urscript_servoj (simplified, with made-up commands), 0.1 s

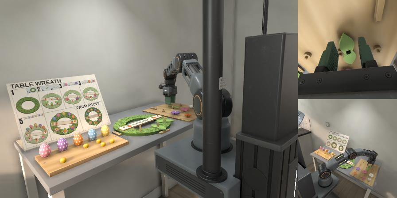R joints 28 55 55 0 70 -37, 593 -285 41, 0 1 -100, 15 -99 -1, 42. Torso joints 454. Base. Camera -385 625 347, 78 -58 -21, -61 -79 -6
servoj([0.4930, 0.9620, 0.9562, 0.0073, 1.2293, -0.6459])
rq_move(142)
set_torso([0.454])
set_base([0.000, 0.000, 0.0000])

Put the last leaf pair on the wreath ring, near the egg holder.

servoj([0.4897, 0.9592, 0.9730, 0.0026, 1.2113, -0.6384])
